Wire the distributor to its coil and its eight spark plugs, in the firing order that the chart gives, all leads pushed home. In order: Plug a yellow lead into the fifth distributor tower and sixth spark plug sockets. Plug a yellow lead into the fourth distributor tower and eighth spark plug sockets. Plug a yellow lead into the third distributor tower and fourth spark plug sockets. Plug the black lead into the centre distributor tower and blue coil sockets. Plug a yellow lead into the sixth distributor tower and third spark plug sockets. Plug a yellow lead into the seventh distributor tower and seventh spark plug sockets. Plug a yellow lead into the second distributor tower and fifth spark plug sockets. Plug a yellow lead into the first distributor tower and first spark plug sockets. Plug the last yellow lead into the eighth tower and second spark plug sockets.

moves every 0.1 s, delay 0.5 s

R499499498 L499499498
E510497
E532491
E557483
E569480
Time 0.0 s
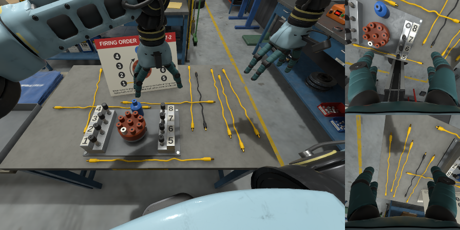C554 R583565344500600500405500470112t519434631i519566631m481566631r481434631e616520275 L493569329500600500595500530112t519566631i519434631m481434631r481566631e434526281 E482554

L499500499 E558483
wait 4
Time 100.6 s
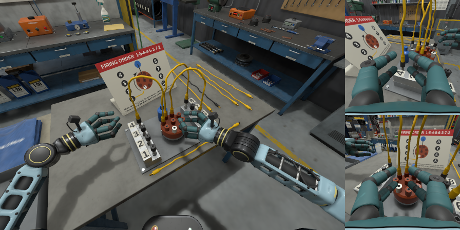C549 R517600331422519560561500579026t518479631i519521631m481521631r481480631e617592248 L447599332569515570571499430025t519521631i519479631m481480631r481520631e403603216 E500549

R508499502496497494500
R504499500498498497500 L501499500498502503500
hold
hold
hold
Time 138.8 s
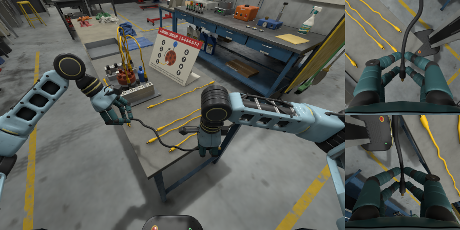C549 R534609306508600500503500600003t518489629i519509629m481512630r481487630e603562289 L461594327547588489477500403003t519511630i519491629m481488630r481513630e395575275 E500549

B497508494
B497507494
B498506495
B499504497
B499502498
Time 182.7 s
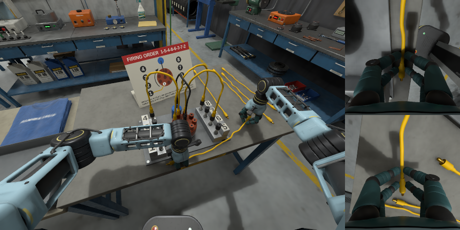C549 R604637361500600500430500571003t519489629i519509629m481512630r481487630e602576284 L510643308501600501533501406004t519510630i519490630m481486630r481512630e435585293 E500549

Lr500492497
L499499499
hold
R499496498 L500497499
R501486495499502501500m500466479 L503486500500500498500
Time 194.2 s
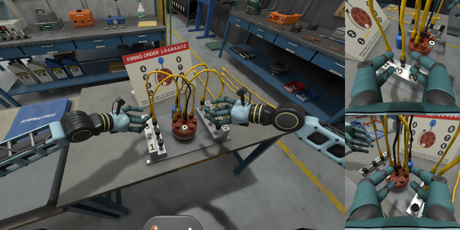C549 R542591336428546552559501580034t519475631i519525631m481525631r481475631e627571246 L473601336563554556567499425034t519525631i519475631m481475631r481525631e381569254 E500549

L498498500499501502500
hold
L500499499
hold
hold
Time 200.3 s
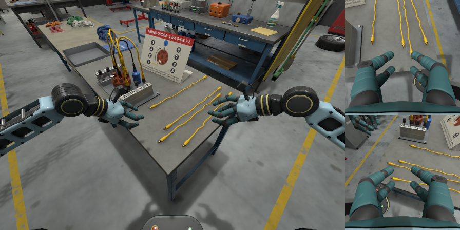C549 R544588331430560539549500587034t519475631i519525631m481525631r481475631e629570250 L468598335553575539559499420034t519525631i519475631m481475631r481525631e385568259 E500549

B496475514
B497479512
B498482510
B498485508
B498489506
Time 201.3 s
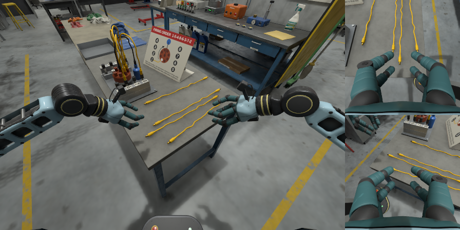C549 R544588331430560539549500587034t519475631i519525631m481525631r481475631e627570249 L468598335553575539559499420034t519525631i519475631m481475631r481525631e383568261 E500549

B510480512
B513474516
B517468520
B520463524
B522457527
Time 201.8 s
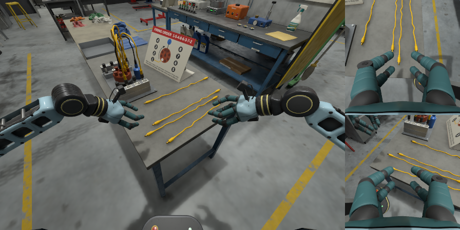C549 R544588331430560539549500587034t519475631i519525631m481525631r481475631e628570250 L468598335554575539559499420034t519525631i519475631m481475631r481525631e384568261 E500549

B525453530
B528448532
B530445535
B531442537
B533439539
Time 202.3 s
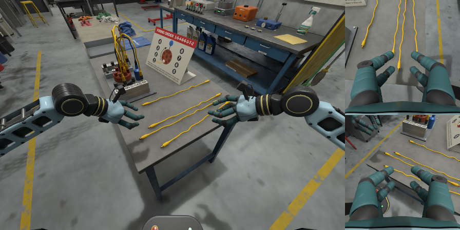C549 R544588332430560539549500587034t519475631i519525631m481525631r481475631e627570250 L468598335554575539559499420034t519525631i519475631m481475631r481525631e384568262 E500549

B534437540
B534436540
B535435540
B535435541
B535436541
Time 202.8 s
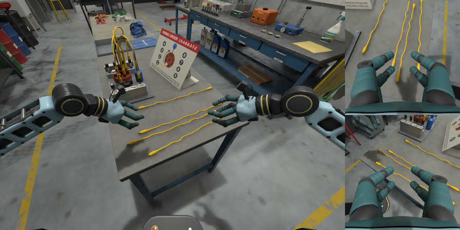C549 R544588332430560539549500587034t519475631i519525631m481525631r481475631e627570250 L468598335553575539559499420034t519525631i519475631m481475631r481525631e383568261 E500549

B534438540
B533439538
B531442537
B529445535
B527449532
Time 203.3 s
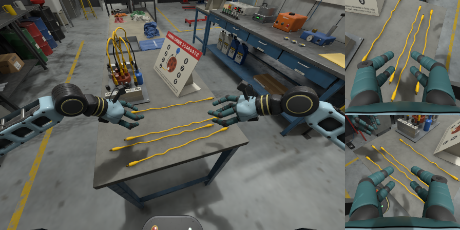C549 R544588332430560539549500587034t519475631i519525631m481525631r481475631e630570253 L468598335553575539559499420034t519525631i519475631m481475631r481525631e386568261 E500549

B525453529
B522458526
B519464523
B516469519
B513475516
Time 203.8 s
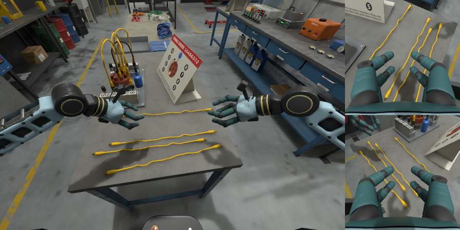C549 R544588331430560539549500587034t519475631i519525631m481525631r481475631e626570249 L467598334553575539559499420034t519525631i519475631m481475631r481525631e383568261 E500549

B509481512
B506488508
B503494503
hold
hold
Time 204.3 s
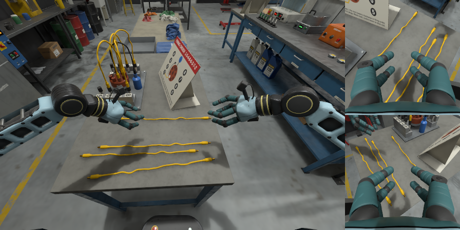C549 R544588331430560539549500587034t519475631i519525631m481525631r481475631e628570250 L467598334553575539559499420034t519525631i519475631m481475631r481525631e384567260 E500549

hold
hold
hold
R503500494499498498500 L496500499498502504500
R505499489497496496500 L490501500495505507500
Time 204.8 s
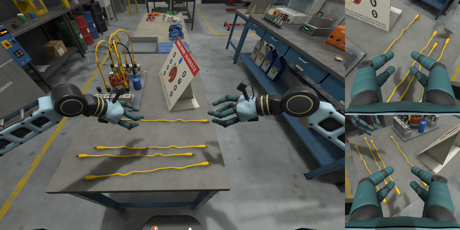C549 R544588331430560539549500587034t519475631i519525631m481525631r481475631e627569249 L467598334553575539559499420034t519525631i519475631m481475631r481525631e383567260 E500549

R507500487496493493500 L484504506493508511500
R507501487495491491500 L480507513492511513500
R507502489496490490500 L478511519492513513500
R507503489496490490500 L476514523493515513500
R508503489496489490500 L475516526494515513500
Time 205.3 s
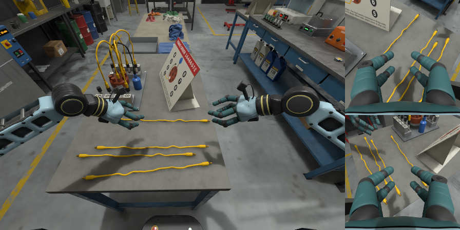C549 R544588331430561539548500587034t519475631i519525631m481525631r481475631e627569249 L467598334553576538559499419034t519525631i519475631m481475631r481525631e383568261 E500549

R508503488496489490500 L475516528495516513500
R508503488497489490500 L475516530496516514500
R508503488497489490500 L475515531497516514500
R509503488498489489500 L475514531498515514500
R509502487498489489500 L476513530498515515500
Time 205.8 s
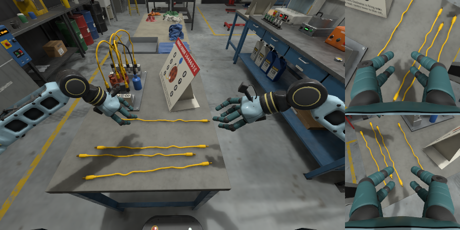C549 R547589326435571526537500593034t519475631i519525631m481525631r481475631e627569251 L459602340543588521545499411034t519525631i519475631m481475631r481525631e388569270 E500549

R509504486498489489500 L476513529499515515500
R509507486498490489500 L477515528500515516500
R509517486499490489500 L478524526500514516500
R508527487499490489500 L481532523501513515500
R506533490499492492500 L486537516501510512500
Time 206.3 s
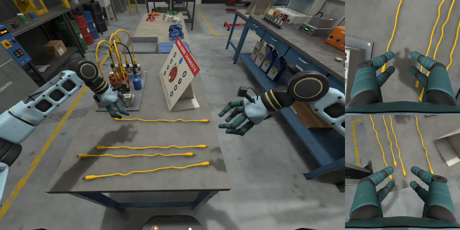C549 R551591320443581512521500598034t519475631i519525631m481525631r481475631e626569255 L447610353529596505521499402034t519525631i519475631m481475631r481525631e399569282 E500549

R503533492499495495500 L492535509502506508500
R501522495500498497500 L496524503502503505500
R500511497
hold
hold
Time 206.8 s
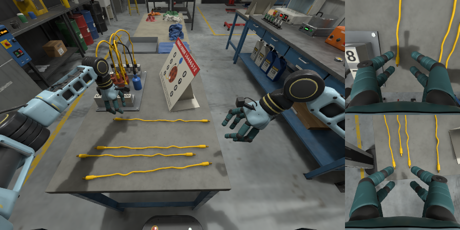C549 R556597315457590503505499600034t519475631i519525631m481525631r481475631e625569256 L437619366508600498499498400034t519525631i519475631m481475631r481525631e412567293 E500549

hold
L498514500t500495500i500505500m500505500r500494500
L496528500501500501500
L496534500t500495500i500505500m500505500
L497530500t500496499i500505499m500505499r500495499
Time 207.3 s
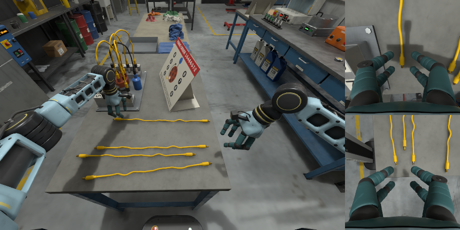C549 R557606313461592500501500600034t519475631i519525631m481525631r481475631e625570254 L435628368500600499493499400034t519525631i519475631m481475631r481525631e416569294 E500549

L499524499t500491497i500513496m500514496r500487496
L499517499t499500500i500501500m500501500r500500499
L500511498t500502501r500503501
L500506498m500494502
hold
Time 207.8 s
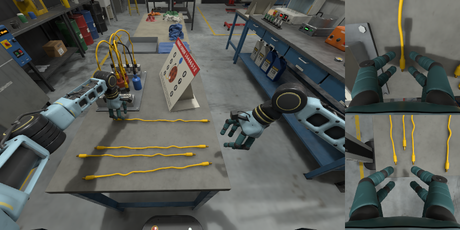C549 R557606313461592500501500600034t519475631i519525631m481525631r481475631e625571254 L434636369499600500493500400025t519520631i519479631m481479631r481520631e418572294 E500549

Lt500502501
Lt500497501i500503501m500504501r500496501
Lm500504500r500496500
Lt500496500i500504500m500505500r500495500
Lt500495500i500505500m500505500r500495500
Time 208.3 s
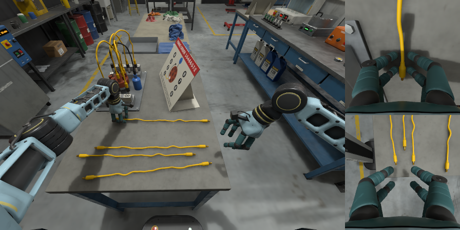C549 R557606313461592501501500600034t519475631i519525631m481525631r481475631e625571255 L434643369499600500493500400018t519517630i519483630m481483630r481517630e420574294 E500549

Lt500491497i500513495m500514495r500487495
Lt500484492i500526487m500526486r500474486
Lt500481489i500530481m500533479r500466479
R499499499 L499499499t500485492i500523487m500527485r500472485
L499494498t500483492i500525486m500529484r500471484
L499485499t500481490i500528483m500532481r500468481e495492501
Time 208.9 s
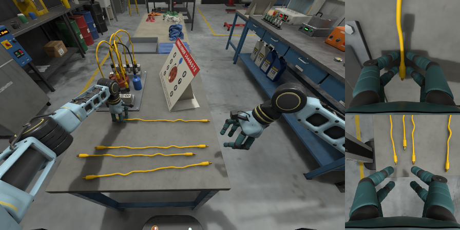C549 R557606314461592501501500600034t519475631i519525631m481525631r481475631e625571255 L434643369499600500493500400012t519514631i519485631m481485631r481515631e420574295 E500549

L499478498r500467481
L500481498
Lr500468481
hold
L500499499
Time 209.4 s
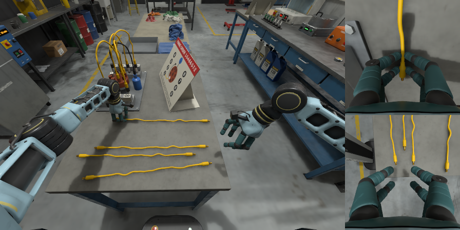C549 R556606313461592500501500600034t519475631i519525631m481525631r481475631e625571255 L434643369499600500493500400004t518511630i519491629m481488631r481513630e420574294 E500549

Li500527484m500531482r500469482
hold
Lt500482491
L499499498
L499499497
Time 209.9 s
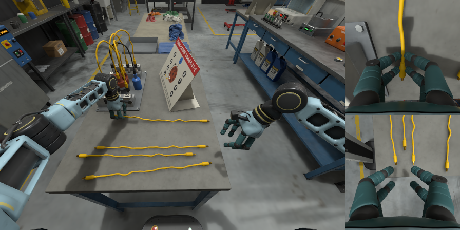C549 R557606313461592500501500600034t519475631i519525631m481525631r481475631e625570255 L434637369499600501493500400004t518511630i519491629m481488631r481513631e418572294 E500549

Li500526484
hold
hold
hold
hold
L500499499
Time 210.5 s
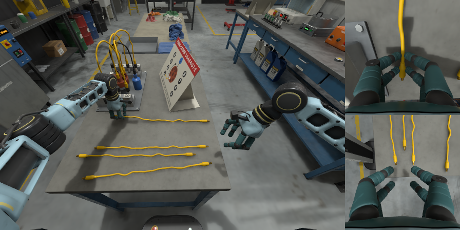C549 R557606313461592500501500600034t519475631i519525631m481525631r481475631e625570254 L433637369499600500493500400004t518511630i519491629m481488631r481513631e417572294 E500549

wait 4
R495502511500500497500 L500499496500497500500
R491504526500501494500 L500498492500494500500
R485504542500501491500 L501498489500491499500
R482503551500501488500 L501498487500490498500
R479501556500501487500 L501498483500488498500
R479500557501502486500 L500499478499488498500m500530482
R480500556501502486500 L499499475499488499500
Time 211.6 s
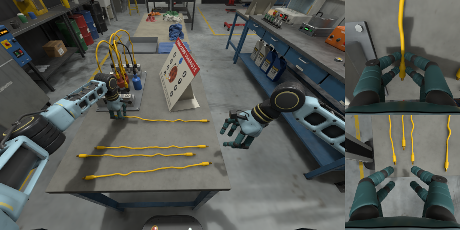C549 R556606314462592500501500600034t519475631i519525631m481525631r481475631e624571256 L434636368499600500494500400004t518510630i519491629m481488631r481513631e417572294 E500549

R481500555502502487500 L499498476499489499500
R482501552502501488500 L499498479500489500500
R484504548502501489500 L499500482499490500500
R487516540502501490500 L498501485499491501500
R490529531502501491500 L499501488499492501500
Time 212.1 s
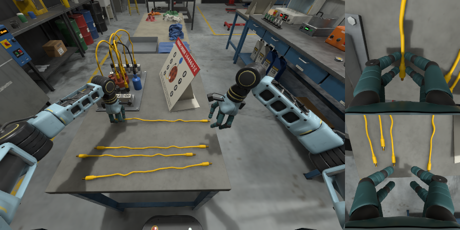C549 R549608338479598499503502600034t519475631i519525631m481525631r481475631e607578278 L434636361501600500512500401004t518510630i519491629m481488631r481513631e410573289 E500549

R494537519 L500501491499493500500
R498536510502500497500 L500500493500495500500
R500525503
L501498497500499500500
Li500526485r500470483
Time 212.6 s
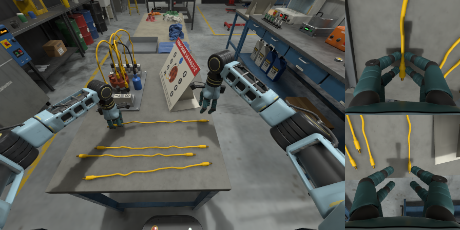C549 R543610358494600498504502600034t519475631i519525631m481525631r481475631e586572295 L434636354500600500526500403004t518510630i519491629m481488631r481513631e403575283 E500549

L501499499m500530483
hold
hold
hold
R501500498
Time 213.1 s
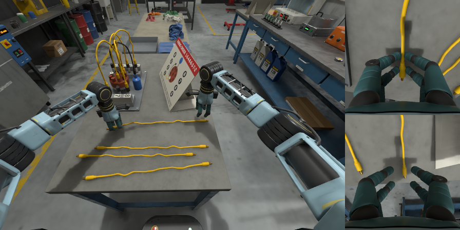C549 R541623364499600500505500600034t519475631i519525631m481525631r481475631e578574297 L434636351500600500533500405004t518510630i519490629m481488631r481513631e401575281 E500549

R501499497 L501499499
hold
R501499498
hold
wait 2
R501511500500498499500t500505500i500494500m500495500r500506500
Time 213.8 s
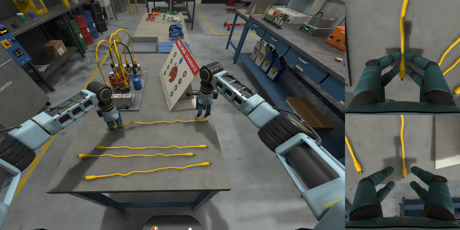C549 R541623364499600500505500600034t519475631i519525631m481525631r481475631e579574296 L434636351500600500533500405004t518510630i519490630m481488631r481513631e402575282 E500549

R500523501500496499500
R500533502500494498500t500505500m500495500
R500534502500494499500t500504499i500494498m500494498r500506498
R500532501501495499500t500509497i500485495m500485495r500515495
R500528499t500501500i500500499m500499500r500501500
R501523499i500503501r500497501
R501517499
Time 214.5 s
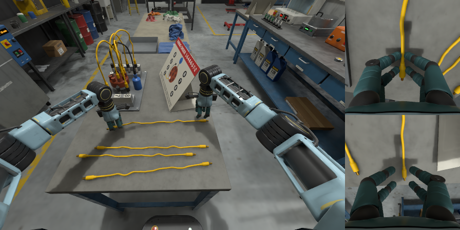C549 R541628364500600500502500600025t519479631i519521631m481521631r481479631e578575296 L434636351500600500533500405004t518510630i519490630m481488631r481513631e402575282 E500549

R501511498t500498501m500504501
R501505498
R501503498
hold
Ri500501500
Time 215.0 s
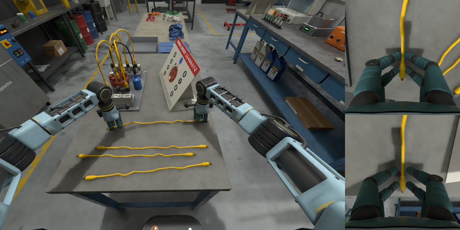C549 R541641365502600500496500600018t519482631i519516630m481516630r481484630e573579296 L434636351500600500533500405004t518510630i519490630m481488631r481513631e402575282 E500549

Rt500504500i500496500m500496500r500504500
hold
Rm500496500r500504500
Rt500504500i500496500m500496500r500504500
Rt500504500i500496500m500495500r500504500
Rm500499500r500501500
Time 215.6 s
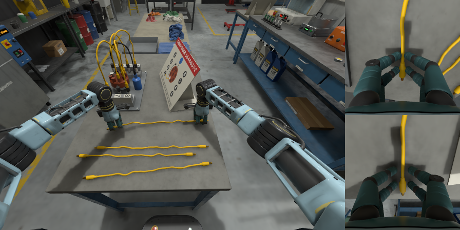C549 R541643365501600500496500600020t519482631i519518631m481519631r481481631e573579296 L434636352500600500533500405004t518510630i519490630m481488631r481513631e402575282 E500549

Rt500503499i500494498m500493497r500507497
Rt500511495i500482491m500479490r500521490
Rt500518489i500472482m500468481r500532481
R501502499t500519489i500471482m500467480r500533480
R501500499t500520489i500470481m500466479r500534479
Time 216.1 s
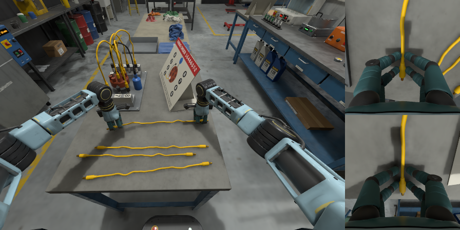C549 R541643365501600500496500600011t519487631i519514631m481515631r481485631e573579296 L434636352500600500533500405004t518510630i519491630m481488631r481513631e402575282 E500549

R501496499t500521489i500470481
R501489499i500470480m500466478r500535478e503493503
R501479499
R501478498
hold
R501494498
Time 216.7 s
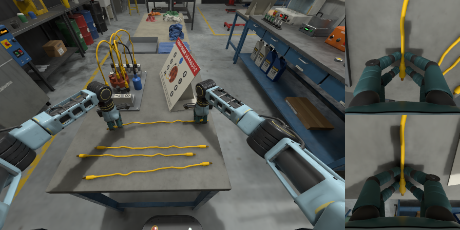C549 R541643365502600500496500600004t519490629i519510629m481512630r481487630e572579296 L434636352500600500533500405004t518510630i519491630m481488631r481513631e402575282 E500549

hold
hold
hold
hold
hold
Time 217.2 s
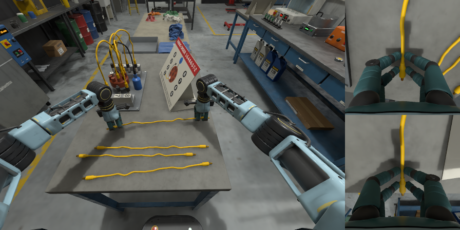C549 R541637365501600501496499600003t519490629i519510629m481512630r481488630e575577296 L434636351500600500533500405004t518510630i519491630m481488631r481513631e402575282 E500549

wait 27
R502485498500499500500 L505488498501500499500e499494502
R504470497500498500500 L512477496501501497500
R509454496500496501500 L527472492503501493500
R514448495499494501500 L542476487504502489500
R522447495499492501500 L552483483505502485500
R529449496499490500500 L556489480505503483500
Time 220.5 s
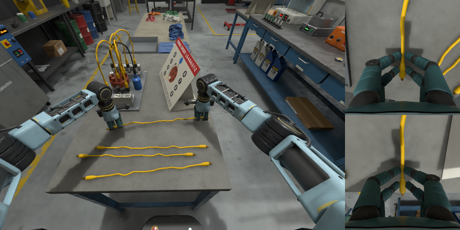C549 R541636365502600500496500600003t519490629i519510629m481512630r481488630e575577296 L434636351500600500533500405004t518510630i519491630m481488631r481513631e402575282 E500549

R537454498499489500500 L554492477504503483500
R544457499500488500500 L549491475504503483500
R549462500500488499500 L546487474505503482500e493505489
R550466500500488499500 L546484475505503481500
R544472499499488499500 L551481479505503481500
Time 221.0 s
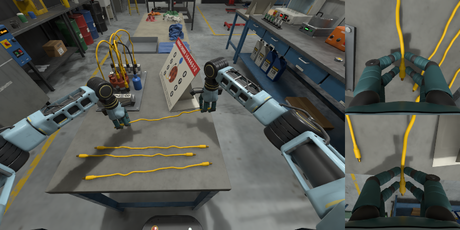C549 R547617364501600500488500599003t519490629i519510629m481512630r481488630e582571297 L449627347514599505530501405004t518510630i519491630m481488631r481513631e399574280 E500549

R535478497499489499500 L555482483504503482500
R526482496500490499500 L558484485504503483500
R521482497500491499500 L559487484504502484500
R520477499501491498500 L557493478504502485500
R522469501501491497500 L554499470503502487500
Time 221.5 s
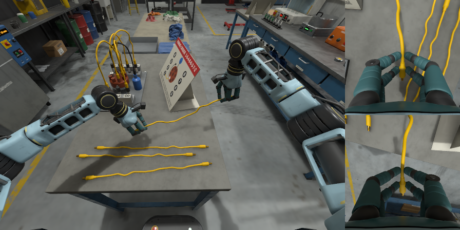C549 R566600364501600501471500596003t519490629i519510629m481512630r481488630e592564295 L471622337539591511526500404004t518510630i519491630m481488631r481513631e397577276 E500549

R526460504502492496500 L548505462503502488500
R528455506502492496500 L542509457502502490500i500525485e508517494
R527457506502493496500 L536508461502502491500
R522464504502494497500 L530504469501502492500
R514477502 L519500482501502494500
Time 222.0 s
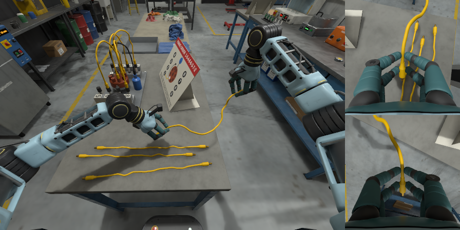C549 R578591364503600501456500590003t519490629i519510629m481512630r481488630e597559293 L497616329560579514523500403004t518510630i519491630m481487631r481513631e401583277 E500549

L509499491
hold
R499499499500500499500
R499499498
hold
